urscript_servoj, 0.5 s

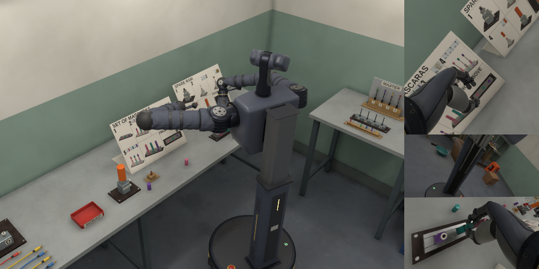R joints 78 17 -99 61 121 -89 -115, 505 -72 97, -1 -1 -100, -91 42 0, 8, tips 15 35 124, 24 58 125, 6 57 125, -9 40 60, -21 39 54. L joints 104 72 -123 129 43 -56 75, 468 282 169, 0 -1 -100, -100 0 0, 31, tips 15 -24 125, 24 -70 125, 7 -70 125, -10 -41 66, -22 -39 60. Torso joints 726. Base. Camera -1287 996 1494, 72 -36 -59, -45 -89 0
servoj([1.3696, 0.2904, -1.7278, 1.0604, 2.1050, -1.5542, -2.0053]) # right
rq_move(234) # right
set_thumb([0.015, 0.035, 0.124]) # right
set_index([0.024, 0.058, 0.125]) # right
set_middle([0.006, 0.057, 0.125]) # right
set_ring([-0.009, 0.040, 0.060]) # right
set_little([-0.021, 0.039, 0.054]) # right
servoj([1.8064, 1.2523, -2.1404, 2.2480, 0.7550, -0.9780, 1.3029]) # left
rq_move(173) # left
set_thumb([0.015, -0.024, 0.125]) # left
set_index([0.024, -0.070, 0.125]) # left
set_middle([0.007, -0.070, 0.125]) # left
set_ring([-0.010, -0.041, 0.066]) # left
set_little([-0.022, -0.039, 0.060]) # left
set_torso([0.726])
set_base([0.000, 0.000, 0.0000])

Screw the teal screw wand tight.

servoj([1.4119, 0.6281, -1.8159, 1.5400, 2.0257, -0.7969, -1.0104]) # right
rq_move(255) # right
set_thumb([0.017, 0.054, 0.117]) # right
set_index([0.022, 0.048, 0.121]) # right
set_middle([0.006, 0.048, 0.121]) # right
set_ring([-0.010, 0.041, 0.057]) # right
set_little([-0.021, 0.040, 0.052]) # right
servoj([1.8096, 1.2521, -2.1397, 2.2473, 0.7603, -0.9792, 1.2996]) # left
set_thumb([0.014, -0.024, 0.125]) # left
set_ring([-0.010, -0.040, 0.065]) # left
set_little([-0.021, -0.039, 0.060]) # left
set_torso([0.725])
set_base([0.000, 0.000, -0.0002])
